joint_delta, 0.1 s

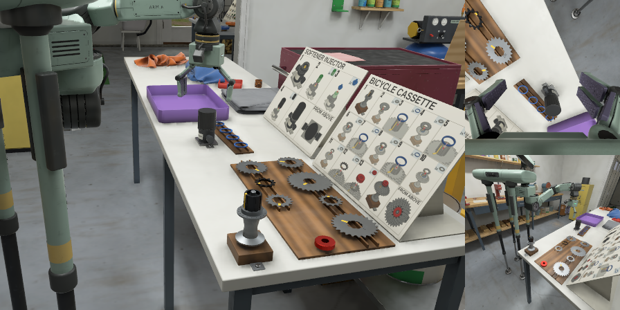R joints -65 112 71 117 -118 -96 -87, 615 3 985, 0 1 -100, -50 87 1, 120. Torso joints 618. Base. Camera -237 -909 1322, 68 63 -37, 70 -72 5

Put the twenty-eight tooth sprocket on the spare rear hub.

R588494535482521521398501 T501 B500500500
